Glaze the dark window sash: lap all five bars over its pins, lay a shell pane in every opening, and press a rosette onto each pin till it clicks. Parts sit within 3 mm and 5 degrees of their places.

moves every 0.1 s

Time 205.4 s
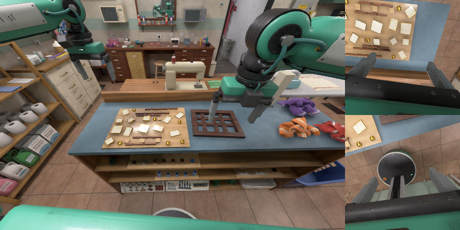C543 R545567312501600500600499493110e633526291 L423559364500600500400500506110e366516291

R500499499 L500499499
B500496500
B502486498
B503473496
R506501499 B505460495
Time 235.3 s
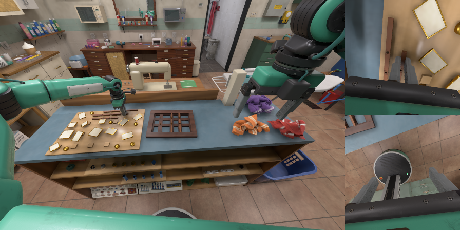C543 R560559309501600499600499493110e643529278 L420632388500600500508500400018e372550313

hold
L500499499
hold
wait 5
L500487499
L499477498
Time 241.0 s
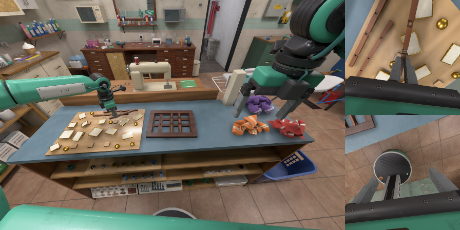C543 R560560309501600499600499493110e643529279 L419621371500600500556500417008e361544300

L558497489500476500500
L557499488500476500500
L557500488500476500500e529492526
L557501488500476499500e533491527
L557501489500476499500e536491527
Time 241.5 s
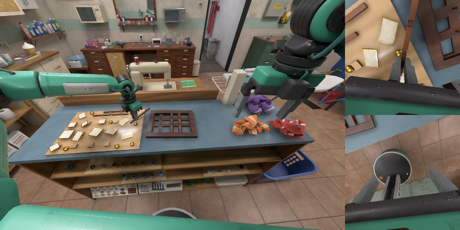C543 R560559309501600499600499493110e643529278 L449621366500600500585500448008e374540312

L557503488500476499500
L556504488500477500500
L550505490500477500500
L543505491500477499500
L533504493500480499500
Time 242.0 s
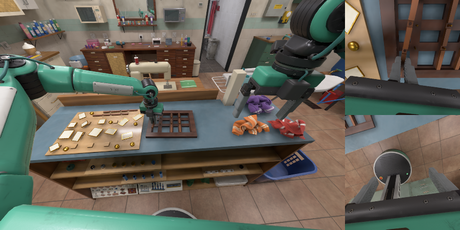C543 R560560309501600499600499493110e643529278 L474624361500600500599500487008e393538324

L524504494500484499500
L515504496500489500500
L509503497500493500500
L504501499
hold
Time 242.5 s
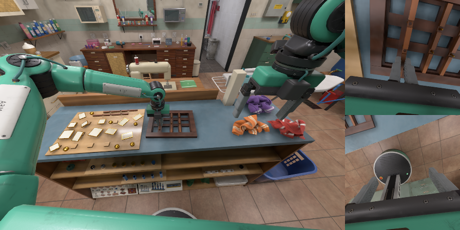C543 R560560309501600499600499493110e643529278 L481626360500600500600500501008e400539328

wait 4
L498500499
hold
hold
L499499499
hold
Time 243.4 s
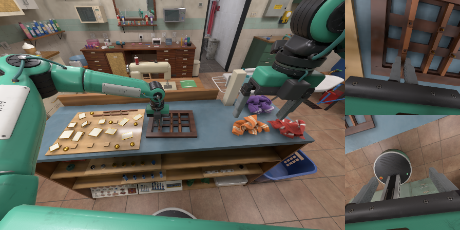C543 R560559309501600499600499493110e643529278 L480626360500600500600500501008e399539327

hold
L499501499
L498502499
hold
L499500499
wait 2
L500499499
hold
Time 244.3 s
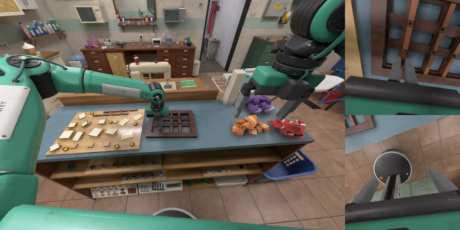C543 R560559309501600499600499493110e643529278 L480627360500600500600500501008e399539327

L500501499
L500503499
L500504499
L500505499e504501502
L499507499
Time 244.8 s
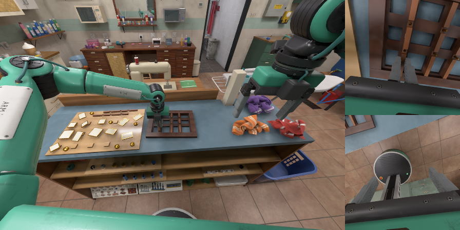C543 R560560309501600499600499493110e643529278 L480629360500600500600500501008e400540328

L499508499
L499508499
L500506499
hold
hold
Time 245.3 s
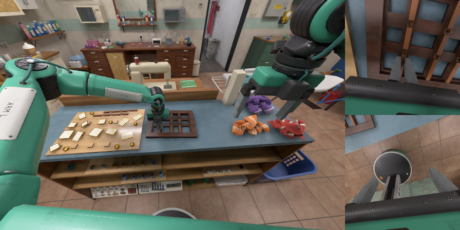C543 R560560309501600499600499493110e643529278 L480632360500600500600500501008e400541329

hold
L499499499500500500510
hold
hold
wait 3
L499488499
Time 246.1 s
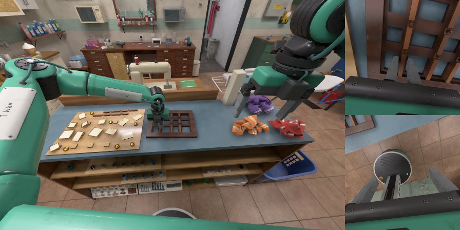C543 R560560309501600499600499493110e643529278 L480632360500600500600500501018e400541328

L498477500
L494477502500503500500
L487486506500508500503
L477490512500514500500
L468491517500519500500
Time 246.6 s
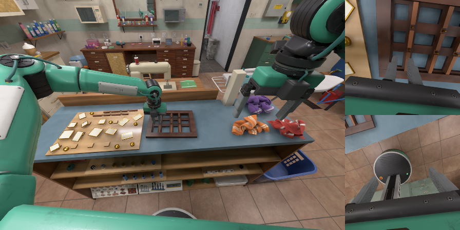C543 R560560309501600499600499493110e643529278 L475624363500600500600500490021e395538326

L459491522500524500500
L453492526500528500500e475504487
L450494527500530500500e476505487
L450496527501530500500e478508488
L450498527501530500500e481511490
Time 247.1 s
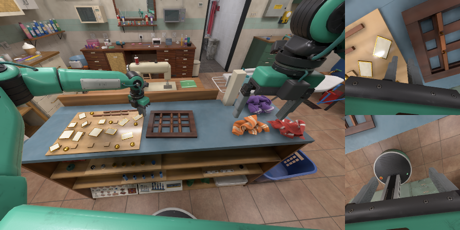C543 R560560309501600499600499493110e643529278 L452621376500600500583500444021e382541319

L450499527500530500500e485511492
L451501527500530500500e489510494
L452504527501531500500e492510496
L457505524501531500500
L464504520501530500500
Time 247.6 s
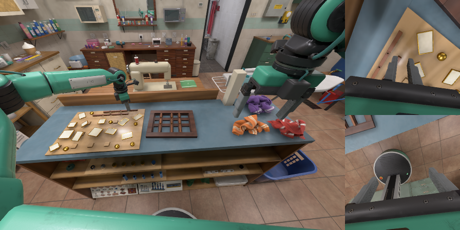C543 R560559309501600499600499493110e643529278 L427622390501600500542500409021e376546315

L472505515500525500500
L478505511500520501500
L486504507501514501500
L492504504501509500500
hold
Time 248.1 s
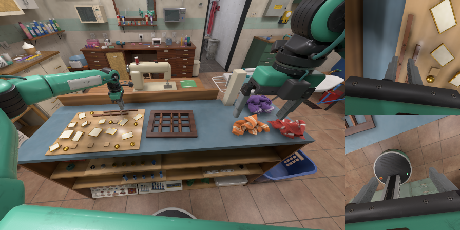C543 R560559309501600499600499493110e643529278 L417625396500600500511500401021e375549315

L499500500500501500500
hold
hold
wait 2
L501498499
L502498499
